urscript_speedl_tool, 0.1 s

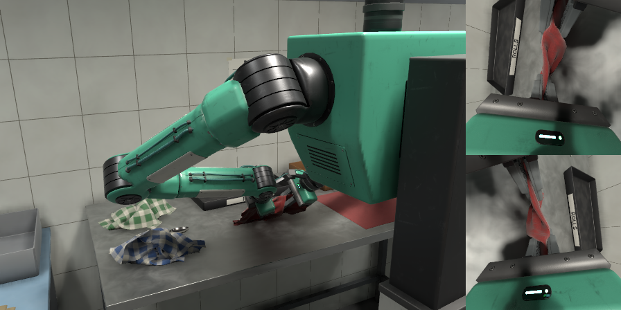R 147 507 1206, -61 69 40, -31 -66 68, 15. L 73 508 1168, 1 70 72, 34 67 -66, 6. Base. Camera 567, -1 27 96, 100 3 0

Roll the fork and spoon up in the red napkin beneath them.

speedl(in_tool([-0.005, -0.095, 0.002, 0.00, 0.00, 0.00]), a=5) # right
rq_move(232) # right
speedl(in_tool([0.011, 0.097, 0.003, 0.00, 0.00, 0.00]), a=5) # left
rq_move(242) # left
set_base([0.000, 0.000, 0.00])
